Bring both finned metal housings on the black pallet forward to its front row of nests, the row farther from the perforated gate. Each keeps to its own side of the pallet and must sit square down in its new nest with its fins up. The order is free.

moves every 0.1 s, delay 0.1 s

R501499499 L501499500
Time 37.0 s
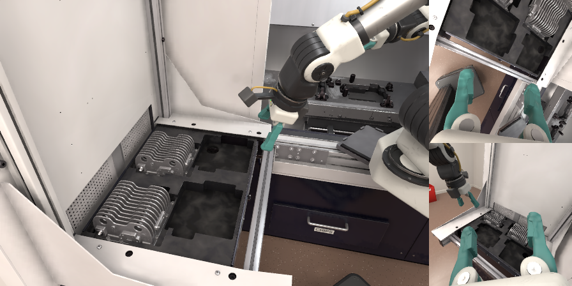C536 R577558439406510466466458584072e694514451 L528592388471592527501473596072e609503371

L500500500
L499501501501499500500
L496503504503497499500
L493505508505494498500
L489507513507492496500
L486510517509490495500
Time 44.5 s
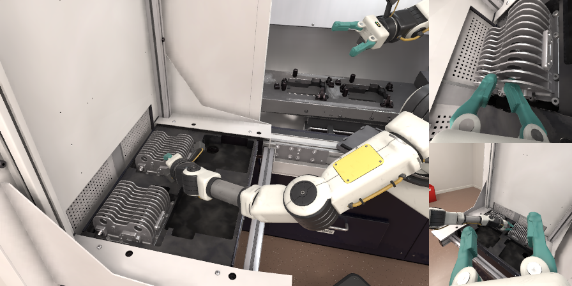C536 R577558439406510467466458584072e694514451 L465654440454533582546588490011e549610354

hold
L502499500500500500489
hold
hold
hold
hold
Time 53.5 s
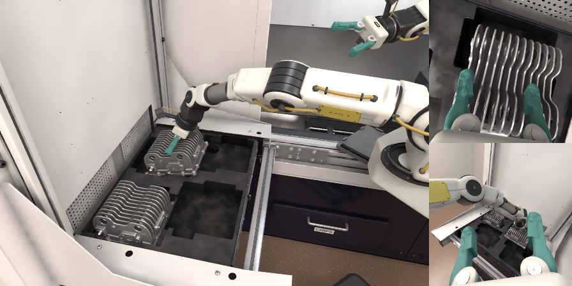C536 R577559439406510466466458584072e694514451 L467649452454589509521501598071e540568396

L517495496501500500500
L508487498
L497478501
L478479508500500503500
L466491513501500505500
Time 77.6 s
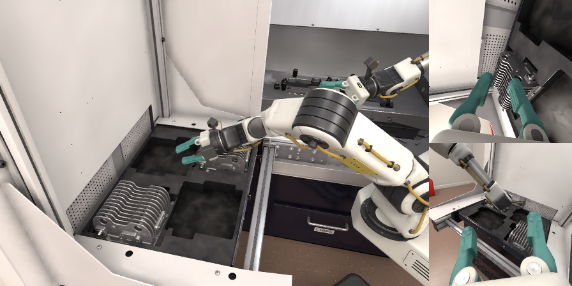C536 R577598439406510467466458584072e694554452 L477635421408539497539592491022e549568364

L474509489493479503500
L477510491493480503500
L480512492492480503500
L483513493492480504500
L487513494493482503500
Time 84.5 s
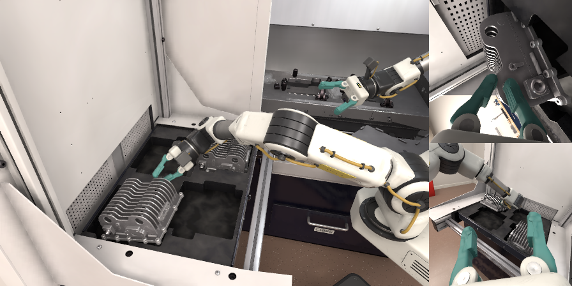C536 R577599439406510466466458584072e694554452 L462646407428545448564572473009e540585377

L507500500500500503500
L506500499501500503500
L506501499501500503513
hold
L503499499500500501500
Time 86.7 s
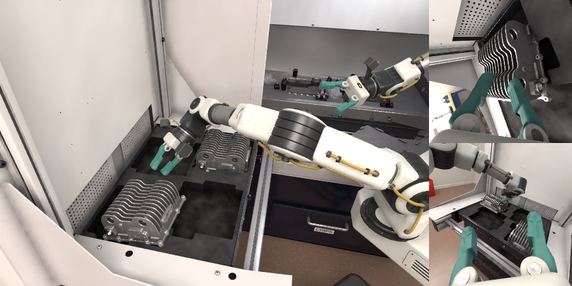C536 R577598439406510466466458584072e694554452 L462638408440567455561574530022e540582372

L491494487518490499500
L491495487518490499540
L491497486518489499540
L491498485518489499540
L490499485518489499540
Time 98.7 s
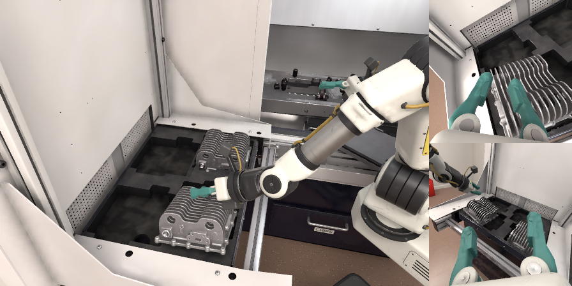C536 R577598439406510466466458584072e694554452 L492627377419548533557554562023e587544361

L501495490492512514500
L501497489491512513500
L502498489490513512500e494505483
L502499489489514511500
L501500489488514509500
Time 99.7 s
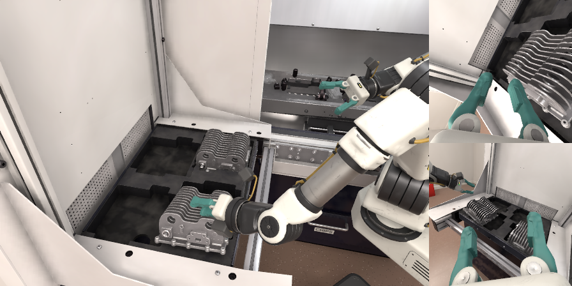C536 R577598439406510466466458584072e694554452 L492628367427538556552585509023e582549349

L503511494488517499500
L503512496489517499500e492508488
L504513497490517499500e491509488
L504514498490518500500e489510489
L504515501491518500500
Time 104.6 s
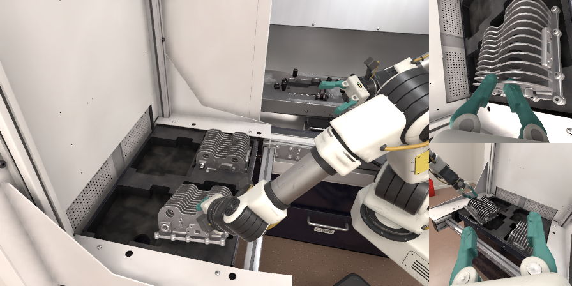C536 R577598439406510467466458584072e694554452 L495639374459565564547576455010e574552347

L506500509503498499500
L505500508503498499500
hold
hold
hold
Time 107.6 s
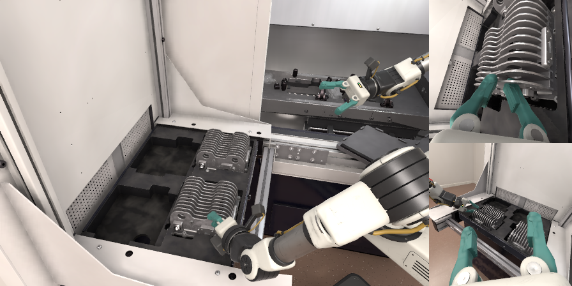C536 R577598439406510466466458584072e694554452 L500654381453533582540590487010e566571327

hold
L502501501500501499513
hold
hold
hold
hold
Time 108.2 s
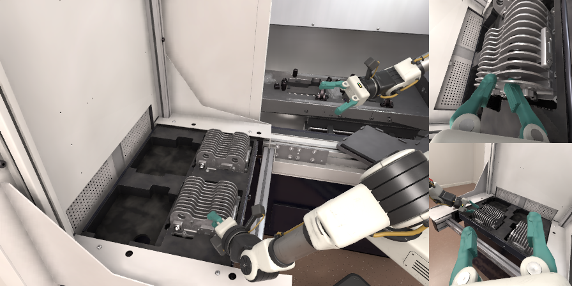C536 R577598439406510466466458584072e694554452 L501654381454533582540591487012e566572326

hold
L502501500
L501501494
L499500487
L498495484
L498489486
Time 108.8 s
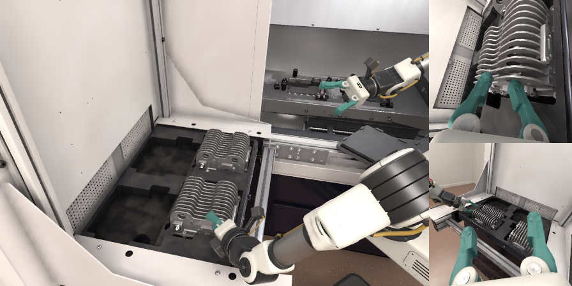C536 R577599439406510466466458584072e694554452 L500654380454533582541590487023e566572326

L499490492
hold
hold
hold
hold
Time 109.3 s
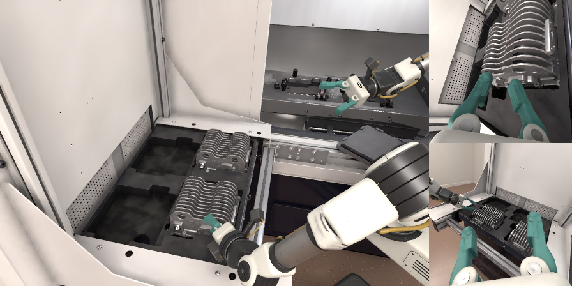C536 R577598439406510466466458584072e694554452 L499652375454533582541590487023e568570327

L502480497501500505540
L503461493502500510540e524484498
L506450490503500512540e532481498
L509451489503500512540e535485495
L508465493502500509537e526491495
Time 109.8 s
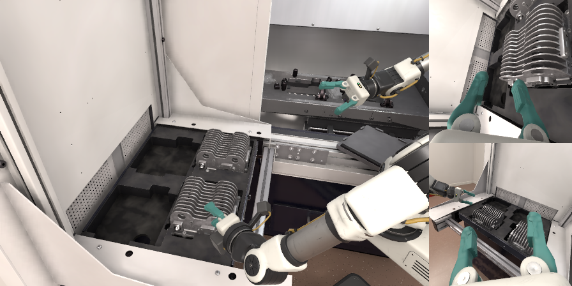C536 R577598439406510466466458584072e694554452 L500638373450526583531595489047e575565327

L504483497
hold
hold
hold
hold
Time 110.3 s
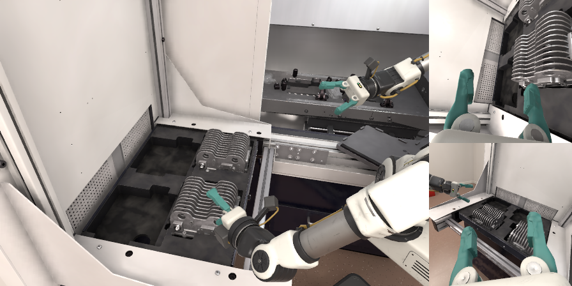C536 R577598439406510466466458584072e694554452 L502631371449522583525596490072e582562326

hold
hold
hold
hold
hold
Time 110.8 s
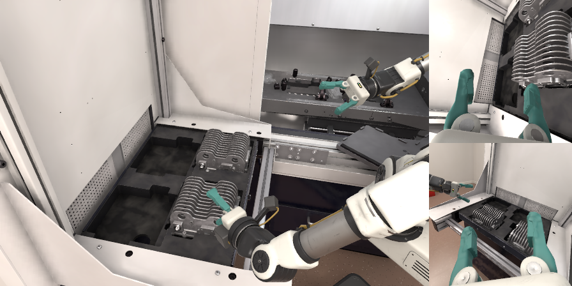C536 R577598439406510466466458584072e694554452 L502631371449522583525596490072e582562326

hold
hold
hold
hold
hold
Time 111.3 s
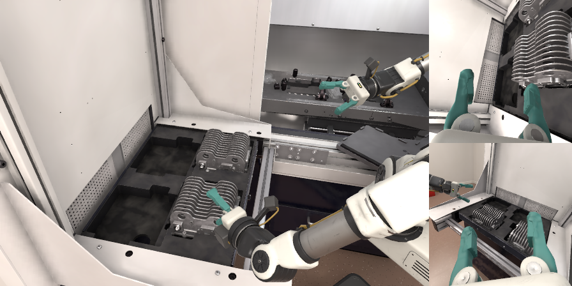C536 R577598439406510466466458584072e694554452 L502631371449522583525596490072e582562326

done
